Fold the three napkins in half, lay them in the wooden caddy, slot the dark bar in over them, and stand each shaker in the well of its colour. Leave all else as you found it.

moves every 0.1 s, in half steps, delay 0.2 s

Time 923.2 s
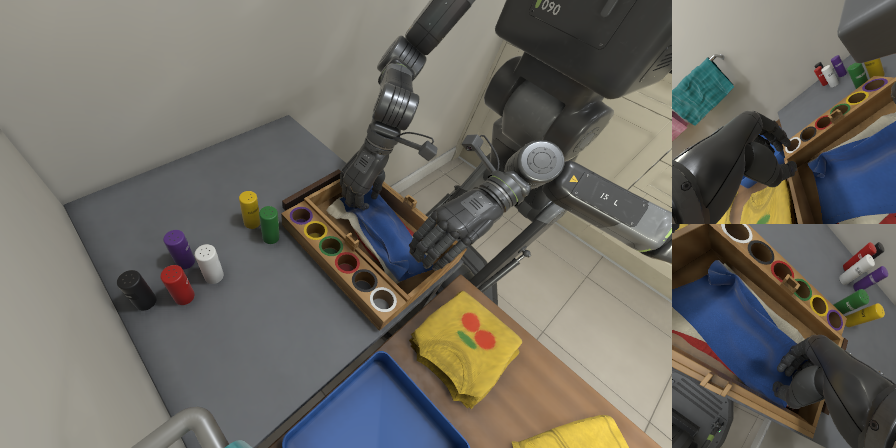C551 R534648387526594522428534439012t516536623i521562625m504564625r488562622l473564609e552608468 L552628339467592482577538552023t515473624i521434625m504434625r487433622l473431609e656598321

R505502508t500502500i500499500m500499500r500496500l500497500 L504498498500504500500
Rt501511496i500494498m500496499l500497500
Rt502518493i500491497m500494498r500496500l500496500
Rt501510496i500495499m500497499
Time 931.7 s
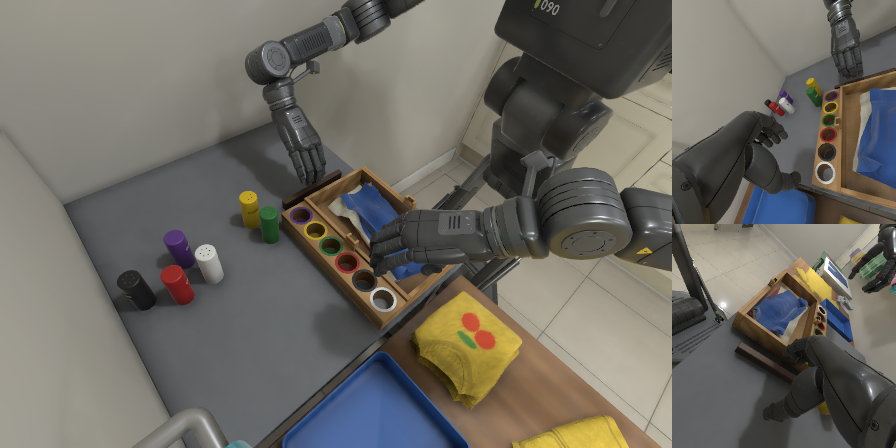C551 R496640402500600500565500424083t515498625i521597625m504596625r487596621l472597606e527586476 L536608320483599505595517475055t515488624i521418625m504418625r487417622l473415609e644564298

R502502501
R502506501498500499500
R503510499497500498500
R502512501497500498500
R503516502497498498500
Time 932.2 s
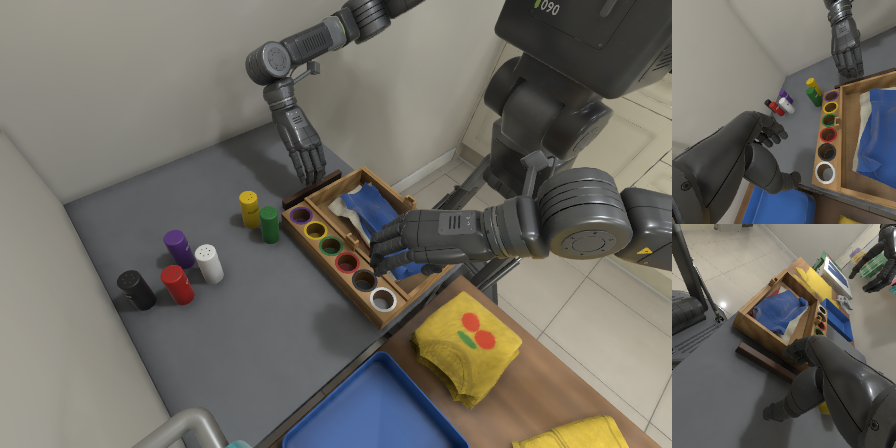C551 R496640403500600500565500424083t515498625i521597625m504596625r487596621l472597606e527586476 L536608320483599505595517475055t515488624i521418625m504418625r487417622l473415609e644564298

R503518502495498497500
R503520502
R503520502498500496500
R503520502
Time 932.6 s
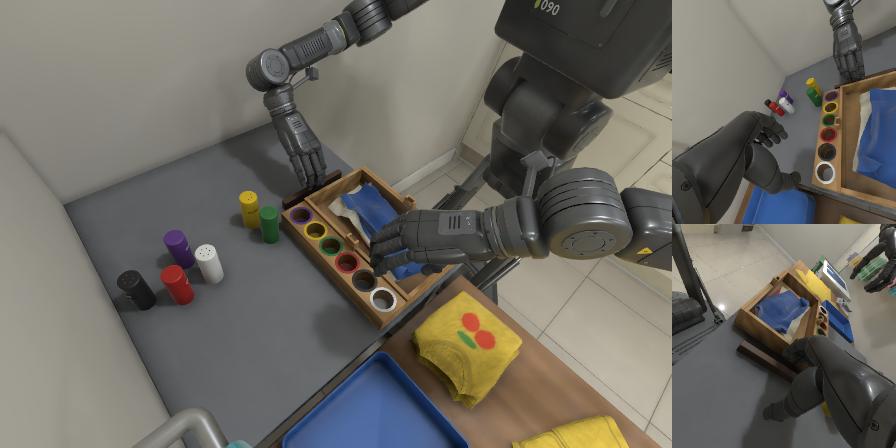C551 R496644402502600497565496425083t515498625i521597625m504596625r487596621l472597606e528588475 L536608320483598505595517475055t515488624i521418625m504418625r487417622l473415609e644564298

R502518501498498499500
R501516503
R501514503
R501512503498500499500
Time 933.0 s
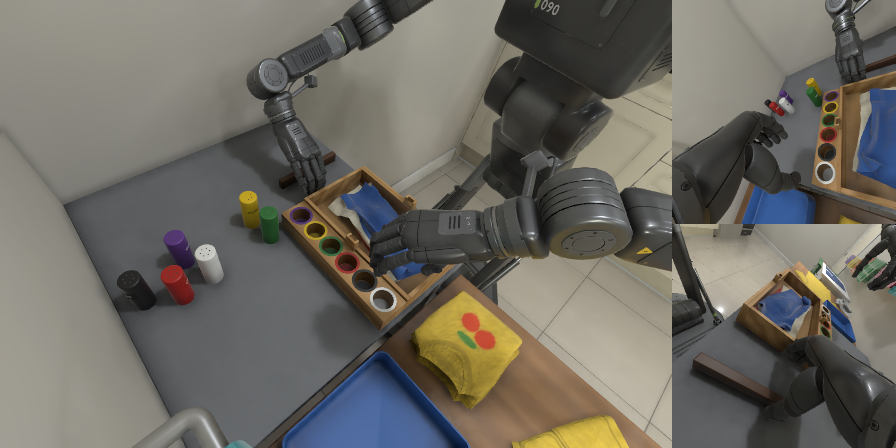C551 R496648403504600496566494425083t515498625i521597625m504596625r487596621l472597606e529589474 L536608320483599505595517475055t515488624i521418625m504418625r487417622l473415609e644564298

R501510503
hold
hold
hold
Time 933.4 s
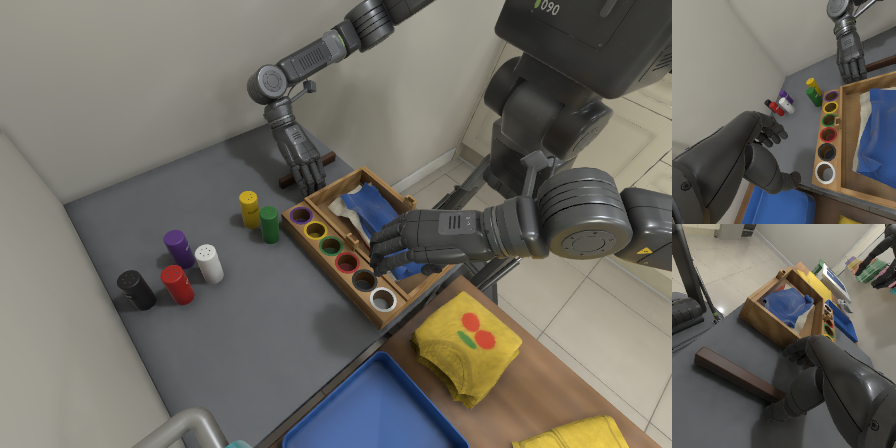C551 R496651403505600495566493425083t515498625i521597625m504596625r487596621l472597606e530589473 L536608320483598505595517475055t515488624i521418625m504418625r487417622l473415609e644564298

R500498504t500501500i500499500r500498500l500499501
R498498506502500501500t500504501i500497501m500499500r500495500l500496502
R498498511t500500499i500498500m500498500r500498500l500498501
R499496513502498504500t500502500i500496500m500495500r500495500l500498501
R499498516t500501499l500497501
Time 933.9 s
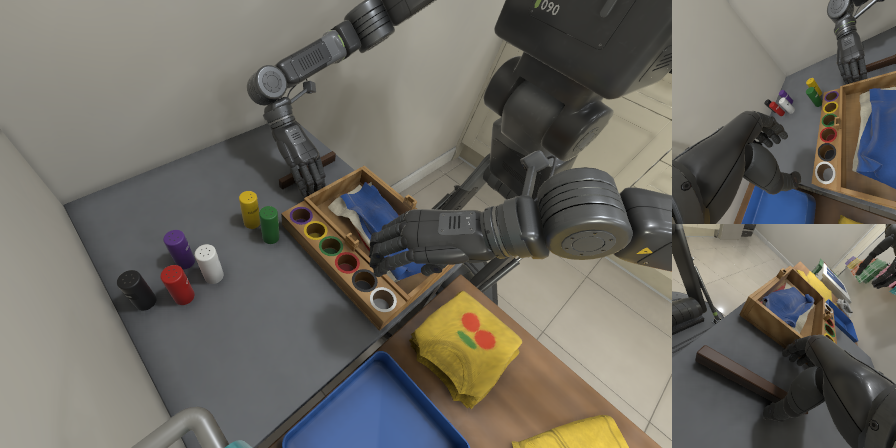C551 R496651403504600495566493425081t515499625i521596626m504595625r487594621l472595607e530589473 L536608320483598505595517475055t515488624i521418625m504418625r487417622l473415609e644564298

R499498516503498502500t500506500i500496500m500495500r500495500l500496501
R500498519503500502500t500503500i500496500m500495500r500496500l500496501
R501498517503500502500t500506500i500496500m500495500r500495500l500495501
R504498519t500504500i500496500m500495500r500496500
